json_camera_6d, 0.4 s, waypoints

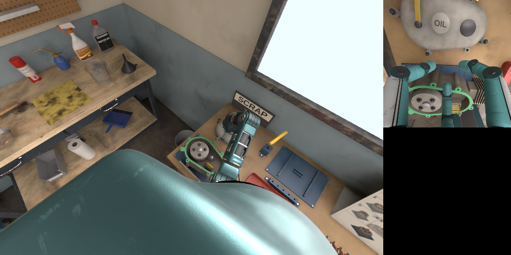R 196 42 831, -1 53 85, 30 81 -50, 49, tips 0 -33 153, 29 17 153, -28 16 152. Base. Camera 864, 0 -52 -86
{"arm": {"position": [0.196, 0.042, 0.831], "rotation": [0.955, -0.249, 0.164, 0.298, 0.813, -0.501], "gripper": 0.049, "thumb": [0.000, -0.033, 0.153], "index": [0.029, 0.017, 0.153], "middle": [-0.028, 0.016, 0.152]}, "base": [0.000, 0.000, 0.000]}

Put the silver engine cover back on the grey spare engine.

{"arm": {"position": [0.244, -0.002, 0.897], "rotation": [0.946, -0.278, 0.170, 0.325, 0.810, -0.488], "gripper": 0.050, "thumb": [0.000, -0.033, 0.153], "index": [0.029, 0.017, 0.153], "middle": [-0.029, 0.017, 0.152]}, "base": [0.000, 0.000, 0.000]}
